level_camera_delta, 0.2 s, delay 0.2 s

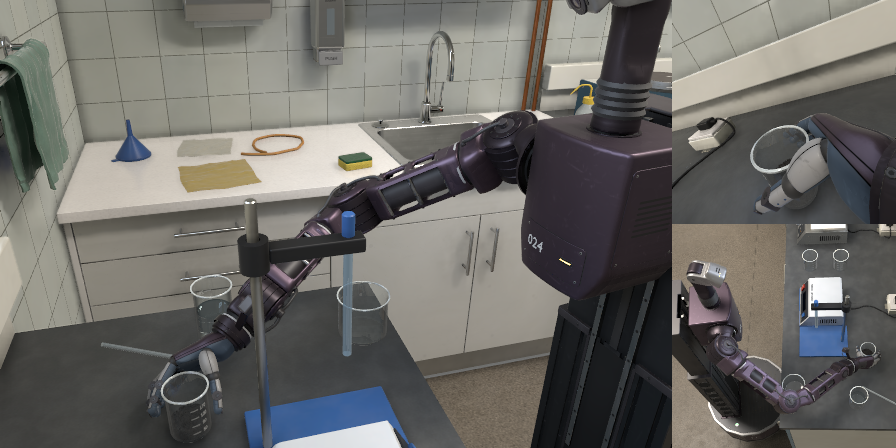R -216 595 616, 1 52 -85, -100 0 -1, 81, tips 13 -8 104, 18 86 105, 3 87 105, -10 87 102, -24 86 87. Camera 1546, 0 44 90, 100 0 0

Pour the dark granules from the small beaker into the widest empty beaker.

R500500500500500500485t500508501i500491501m500492500r500492500l500495503
